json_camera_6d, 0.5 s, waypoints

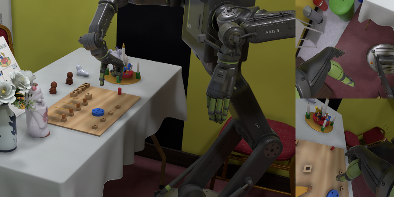R -152 -76 2066, -4 91 42, 76 -24 60, 54, tips 15 -1 125, 15 94 125, 6 43 74, -10 40 66, -21 39 60. L 228 13 1491, 33 60 73, 58 -74 35, 96, tips 15 12 123, 21 -106 124, 4 -106 125, -13 -107 122, -28 -104 102. Base. Camera 1635, 6 -91 -41
{"right": {"position": [-0.152, -0.076, 2.066], "rotation": [-0.647, -0.343, 0.681, 0.761, -0.243, 0.601], "gripper": 0.054, "thumb": [0.015, -0.001, 0.125], "index": [0.015, 0.094, 0.125], "middle": [0.006, 0.043, 0.074], "ring": [-0.010, 0.040, 0.066], "little": [-0.021, 0.039, 0.060]}, "left": {"position": [0.228, 0.013, 1.491], "rotation": [-0.748, -0.305, 0.589, 0.576, -0.740, 0.348], "gripper": 0.096, "thumb": [0.015, 0.012, 0.123], "index": [0.021, -0.106, 0.124], "middle": [0.004, -0.106, 0.125], "ring": [-0.013, -0.107, 0.122], "little": [-0.028, -0.104, 0.102]}, "base": [0.000, 0.000, 0.000]}

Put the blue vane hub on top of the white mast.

{"right": {"position": [-0.199, 0.020, 1.992], "rotation": [-0.753, -0.305, 0.583, 0.656, -0.273, 0.704], "gripper": 0.054, "thumb": [0.015, -0.001, 0.125], "index": [0.016, 0.094, 0.126], "middle": [0.006, 0.043, 0.074], "ring": [-0.010, 0.040, 0.066], "little": [-0.021, 0.039, 0.060]}, "left": {"position": [0.228, 0.014, 1.491], "rotation": [-0.749, -0.305, 0.589, 0.576, -0.739, 0.349], "gripper": 0.096, "thumb": [0.015, 0.012, 0.123], "index": [0.021, -0.106, 0.124], "middle": [0.004, -0.106, 0.125], "ring": [-0.013, -0.107, 0.122], "little": [-0.028, -0.104, 0.102]}, "base": [0.000, 0.000, 0.000]}
